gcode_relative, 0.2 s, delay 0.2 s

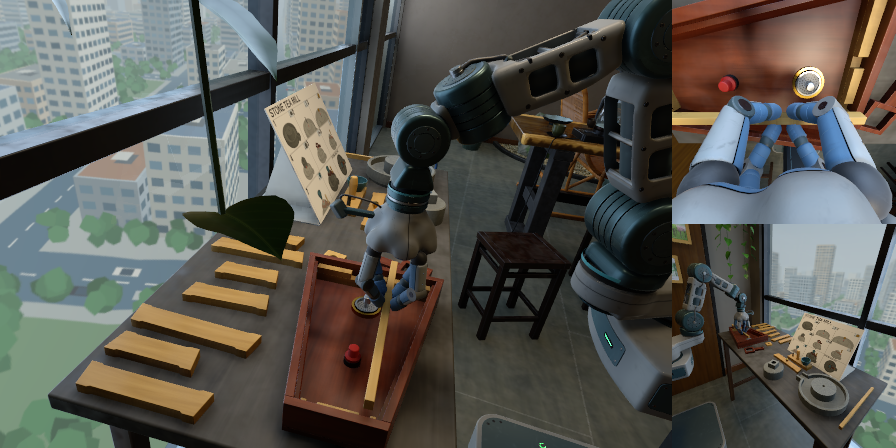R 531 187 81, 0 0 -100, -63 -77 0, 17, tips 0 -18 156, 18 0 157, 0 18 157, -18 0 156. Base. Camera 478 739 482, 24 -85 -46, -94 -32 10

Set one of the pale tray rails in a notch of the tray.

G91 G1 X0.3 Y0.5 Z-8.3 A0.0 B0.0 C0.0 S2.7
